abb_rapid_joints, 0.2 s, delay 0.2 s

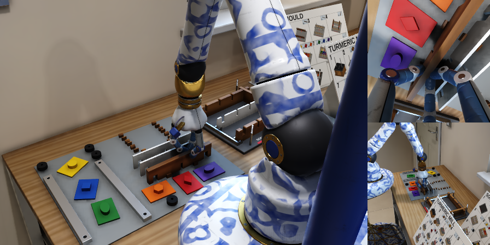R joints 18 35 -3 123 5 23 -15, 411 -135 47, -1 0 -100, 98 -19 -1, 6, tips 0 -15 145, 5 7 142, -6 7 142. Torso joints 507. Base. Camera -131 470 662, 57 -62 -54, -73 -68 1
MoveAbsJ [18.0,34.6,-3.5,123.0,5.1,22.9,-14.8], vmax, fine, tool0;
g_MoveTo 5.6;
Set_thumb [0.0,-15.3,145.3];
Set_index [4.8,6.7,141.9];
Set_middle [-5.8,6.7,142.0];
Set_torso [507.3];
Set_base [0.0,0.0,0.0];

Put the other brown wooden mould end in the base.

MoveAbsJ [17.9,33.5,-3.6,123.2,4.9,23.9,-14.6], vmax, fine, tool0;
g_MoveTo 20.6;
Set_thumb [0.0,11.9,128.2];
Set_index [-19.2,-11.4,119.9];
Set_middle [18.1,-10.4,120.0];
